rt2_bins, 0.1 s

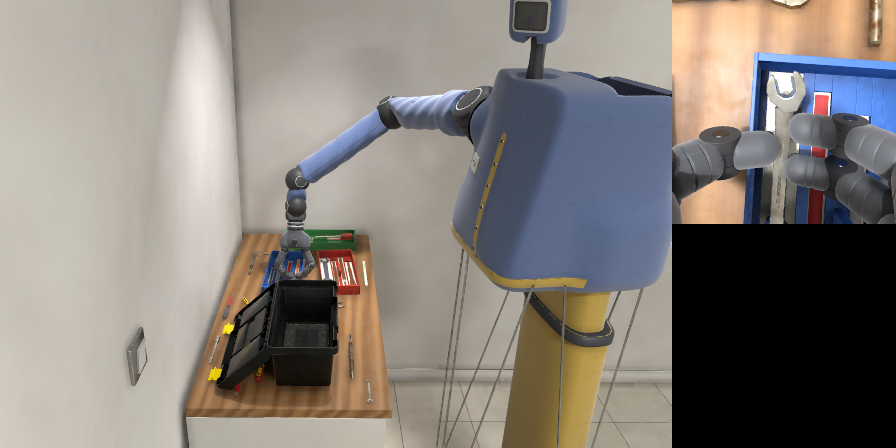R 579 -590 42, 7 33 -94, 99 -16 1, 4, tips 0 -15 159, 15 12 160, -15 12 160. Base. Camera 718 1294 1061, -14 -91 -39, -99 15 1

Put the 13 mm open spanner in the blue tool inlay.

0 128 128 128 128 128 128 243 128 127 128 128 129 128 128 129 128 128 128 128
